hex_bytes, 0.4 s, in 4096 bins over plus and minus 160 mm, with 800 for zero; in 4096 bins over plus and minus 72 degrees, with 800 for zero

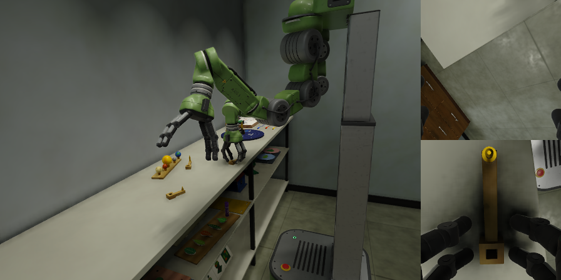R 89 418 1185, 1 100 -1, 77 -1 -63, 37, tips 18 -26 147, 18 27 147, -18 26 146, -18 -27 146. L -71 192 645, -26 87 -42, 81 43 39, 126, tips 18 74 147, 18 -74 147, -18 -74 147, -18 74 147. Base. Camera 437, -2 25 97, 100 7 0

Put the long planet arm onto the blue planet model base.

7FC7FD814800800800B428008008008008008008008008008008008007FA8057F9800800800000800800800800800800800800800800800800800800800
